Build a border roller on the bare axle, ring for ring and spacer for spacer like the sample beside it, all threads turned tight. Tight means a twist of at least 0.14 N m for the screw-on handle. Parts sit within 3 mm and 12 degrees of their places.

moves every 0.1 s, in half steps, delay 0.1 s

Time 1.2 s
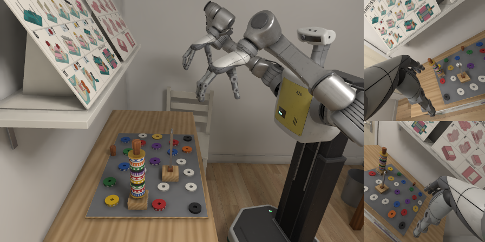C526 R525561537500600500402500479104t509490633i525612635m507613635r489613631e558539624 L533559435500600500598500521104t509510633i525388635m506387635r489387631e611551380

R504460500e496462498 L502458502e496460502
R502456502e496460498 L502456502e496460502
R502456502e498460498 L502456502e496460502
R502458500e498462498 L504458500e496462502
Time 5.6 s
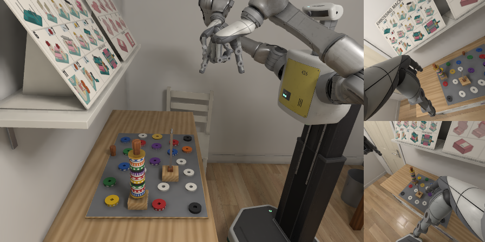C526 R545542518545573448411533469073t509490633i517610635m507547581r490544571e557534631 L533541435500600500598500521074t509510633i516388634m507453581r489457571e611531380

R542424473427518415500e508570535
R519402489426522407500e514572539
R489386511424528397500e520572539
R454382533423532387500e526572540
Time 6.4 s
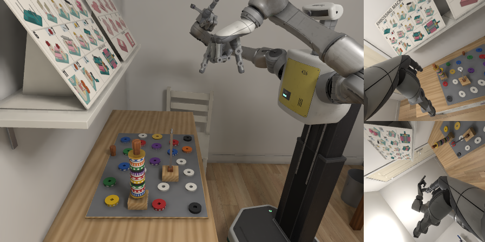C526 R524498529502429429487570430073t509490633i517610635m507547581r490544571e568558648 L533541435500600500598500521074t509510633i516388634m507453581r489457571e611530380

R378506566447524356500e527508522 Le496504502
R412528530453516357500e521474515
R450552499461512357500e516446507
R477574488469512360500e516438505
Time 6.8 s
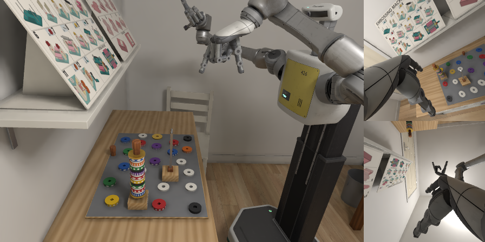C526 R501505538426450456532531411073t509490633i517610635m507547581r490544571e573553652 L533541435500600500598500521074t509510633i516388634m507453581r489457571e611531380

R484592505469518364500
R480620533470526366500
R474636562470536372500e527482516
R479646581472542380500e525506518
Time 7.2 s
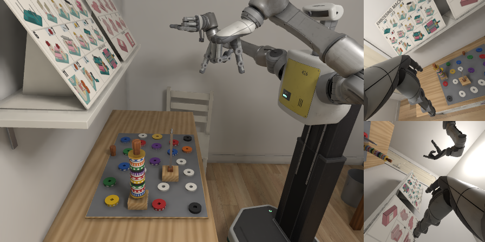C526 R495531545407527475520480404073t509490633i517610635m507547581r490544571e578546655 L533541435500600500598500521074t509510633i516388634m507453581r489457571e611531380

R493652586475542386500e521524517
R511644585477542392500e521530517
R531632576480538401500e525530520
R548616565484536409500e521528515
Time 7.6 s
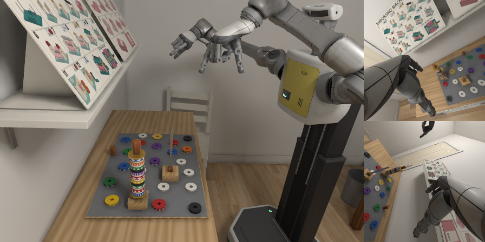C526 R498564563447584486469466411073t509490633i517610635m507547581r490544571e584550659 L533541435500600500598500521074t509510633i516388634m507453581r489457571e611531380

R559598554485532417500e517524511
R563580544489526425500e517520511
R564564536492522433500e513520509
R560550528494518443500e512516507
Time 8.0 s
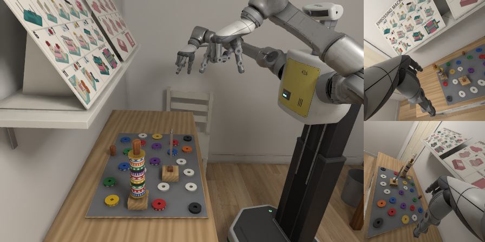C526 R512583572496599483438484423073t509490633i517610635m507547581r490544571e590554662 L533541435500600500598500521074t509510633i516388634m507453581r489457571e611531380

R555536522495514452500e510518507
R547524517496510462500e506518504
R537516512498508470500e502514502
R526510508499506480500e498510500
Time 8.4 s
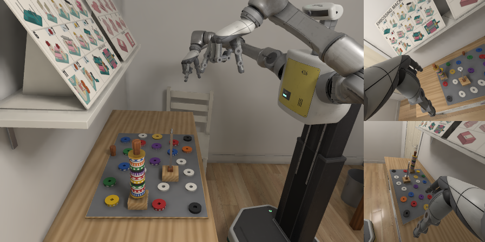C526 R523589576523595479430501429073t509490633i517610635m507547581r490544571e593555664 L533541435500600500598500521074t509510633i516388634m507453581r489457571e611531380

R516504503499502490500
hold
hold
hold
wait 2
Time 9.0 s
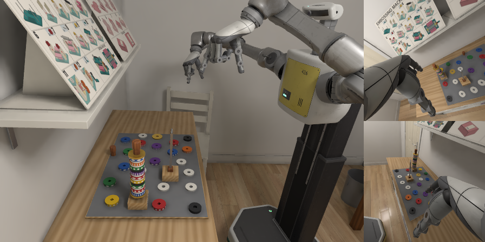C526 R525590576527594478429504430073t509490633i517610635m507547581r490544571e593556664 L533541435500600500598500521074t509510633i516388634m507453581r489457571e611530380

hold
R506496500
hold
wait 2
R502498498
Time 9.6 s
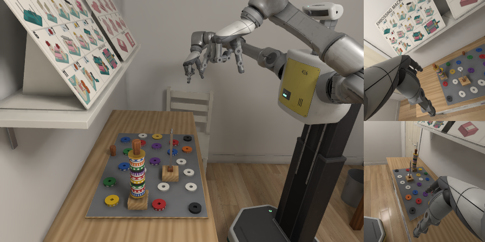C526 R525589577527594478429504430073t509490633i517610635m507547581r490544571e594555664 L533541435500600500598500521074t509510633i516388634m507453581r489457571e611530380

hold
E502509
E508532
E515565
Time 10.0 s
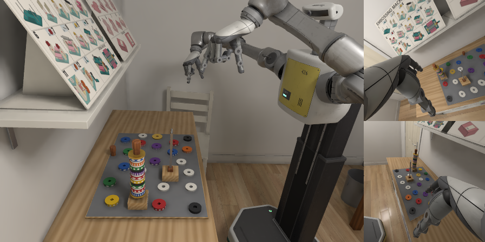C526 R525589576527594478429504430073t509490633i517610635m507547581r490544571e594555664 L533541435500600500598500521074t509510633i516388634m507453581r489457571e611530380

E522594
E525607
E523599
E516570
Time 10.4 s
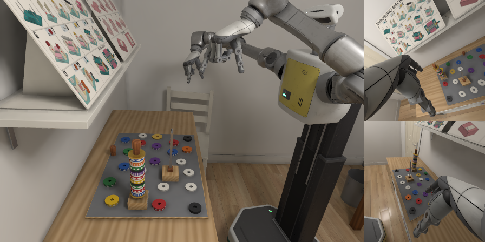C526 R525589576527594478429504430073t509490633i517610635m507547581r490544571e594555664 L533541435500600500598500521074t509510633i516388634m507453581r489457571e611530380

hold
hold
hold
hold
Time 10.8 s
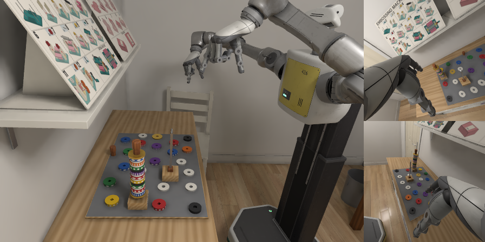C526 R525589576527594478429504430073t509490633i517610635m507547581r490544571e594555664 L533541435500600500598500521074t509510633i516388634m507453581r489457571e611530380

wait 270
R507492497t500504501i499498501
R509490496t501507501i499495501
R506496499t502510501i500492501
R502504502t502510500i500491500
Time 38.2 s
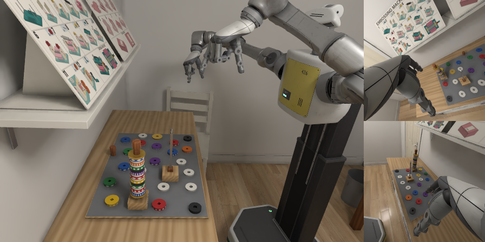C526 R526588576527594478429504430065t510495634i516606636m507547581r490544571e594555664 L533541435500600500598500521074t509510633i516388634m507453581r489457571e611530380

Rt502509500i500490500
Rt500500499i500498500
Rt500510500i500490500m500500498r500500499
Rt500501500i500501500m500500499r499500500
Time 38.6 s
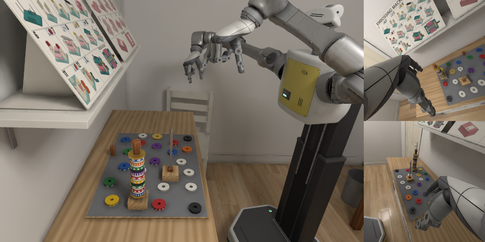C526 R525589576527594478429504430053t511503634i516598636m507547580r490544571e594555664 L533541435500600500598500521074t509510633i516388634m507453581r489457571e611530380

Rt501504499i500499499m500500501
Rt500506500i500496500m500500501
Rt500501500i500501500 B503499502
Rt500499500i500500499 B511496507
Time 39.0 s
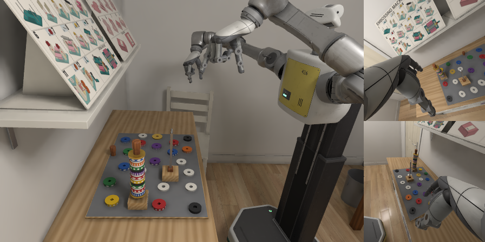C526 R525589576527594478429504430043t512510634i516592636m507547580r489544571e593555664 L533541435500600500598500521074t509510633i516388634m507453581r489457571e611530380

B522493515
Rt500499499i500499499 B533489523
B542487529
B548485533
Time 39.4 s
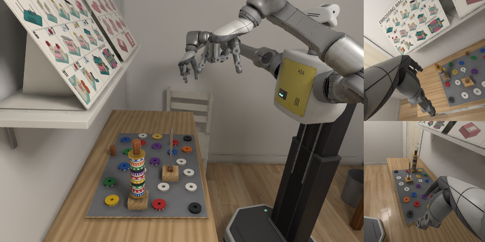C526 R513589570528594480433504426046t512508633i516594635m507547580r489544571e571556661 L528540430500600500597500526074t509510633i516388634m507453580r489457571e606531378

B550485534
B549485533
B544486530
B537488526
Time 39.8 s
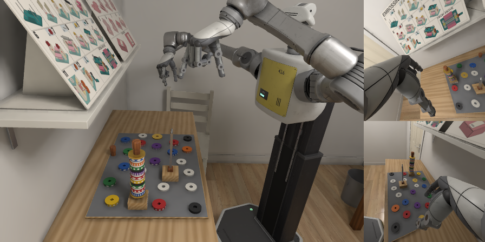C526 R486590557530594483440504420046t512508633i516594635m507547580r489544571e538555653 L514541419500600500594500535074t509510633i516388634m507453580r489457571e600530375

B526491519
B515495510
hold
hold
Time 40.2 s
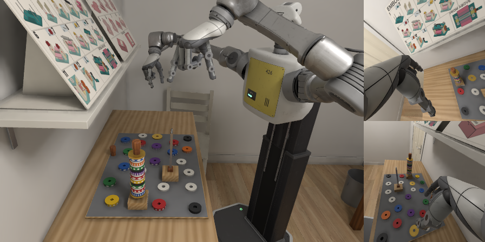C526 R475590550531594484444504417046t512509633i516594635m507547580r489544571e526554649 L509541413500600500592499539074t509510633i516388634m507453580r489457571e598530373

hold
hold
hold
hold
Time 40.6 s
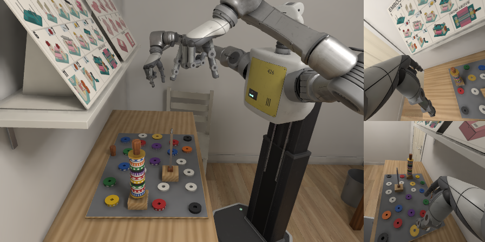C526 R476589550530594484444504417046t512508633i516594635m507547580r489544571e526555649 L511540413500600500592500539074t509510633i516388634m507453580r489457571e597530373

hold
hold
hold
R504498500
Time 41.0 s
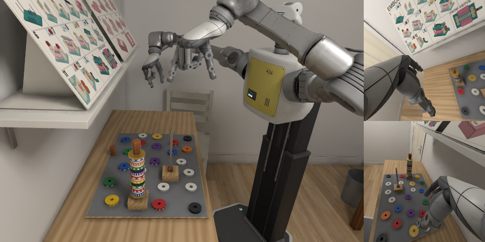C526 R475589550530594484444504417046t512508633i516594635m507547580r489544571e526555649 L510541413500600500592500539074t509510633i516388634m507453580r489457571e597530373

hold
hold
hold
hold
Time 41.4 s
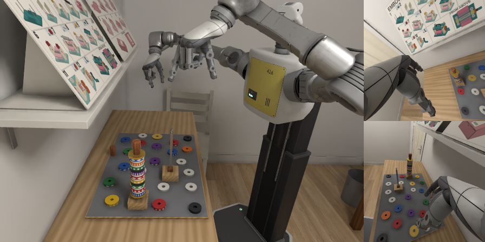C526 R475589550530594484444504417046t512508633i516594635m507547580r489544571e526555649 L510541413500600500592500539074t509510633i516388634m507453580r489457571e597530373

hold
hold
hold
hold
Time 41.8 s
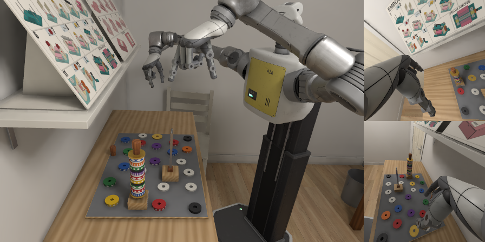C526 R476589550530594484444504417046t512508633i516594635m507547580r489544571e526555649 L510541413500600500592500539074t509510633i516388634m507453580r489457571e597530373

hold
hold
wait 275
R504510502500502500500
R504524502500504500500
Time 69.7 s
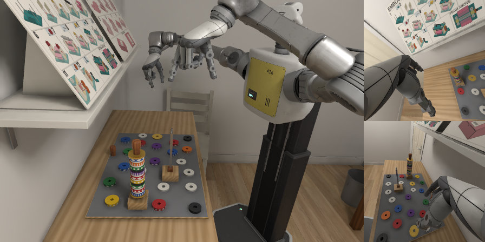C526 R475590550530594484443504418046t512508633i516594635m507547580r489544571e526555649 L510541413500600500592500539074t509510633i516388634m507453580r489457571e597530373

R505544504500508500500
R504560506500512500500
R503580508500516500500
R504594506499518502500
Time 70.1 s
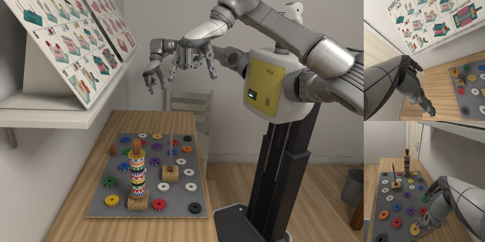C526 R476603551530594482437505422046t512508633i516594635m507547580r489544571e529557651 L510541413500600500592500539074t509510633i516388634m507453580r489457571e597530373

R503602508499520502500
R505604509501520503500
R505604509502520501500
R504604506500520500500
